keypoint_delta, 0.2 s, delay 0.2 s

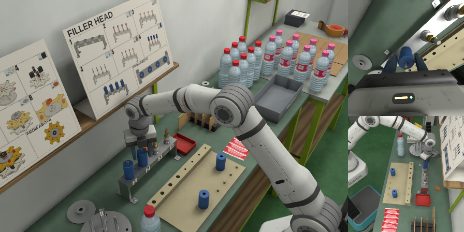R -130 938 931, 0 100 0, 96 0 27, 47. Base. Camera 1084, -1 63 78, 100 1 0

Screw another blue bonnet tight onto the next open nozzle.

R500500499546499455455499547 B500500500
